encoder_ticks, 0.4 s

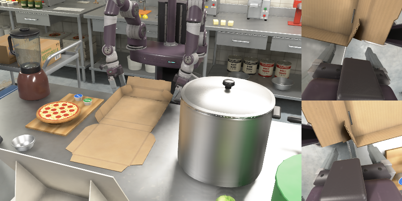R joints 8 29 18 122 66 19 -160, 378 -167 897, 8 29 -95, 100 -5 7, 94. L joints 7 31 12 128 71 17 -163, 370 164 898, 8 -28 -96, -99 -8 -6, 94. Torso joints 725. Base. Camera 1943 566 1681, -84 -29 -45, -33 94 1
2142,2377,2255,3440,2798,2267,226,94,2130,2406,2185,3501,2856,2247,195,94,725,0,0,2048

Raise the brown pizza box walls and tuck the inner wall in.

2094,2259,2407,3405,3008,2248,72,94,2081,2248,2410,3421,3035,2236,71,94,720,0,0,2048
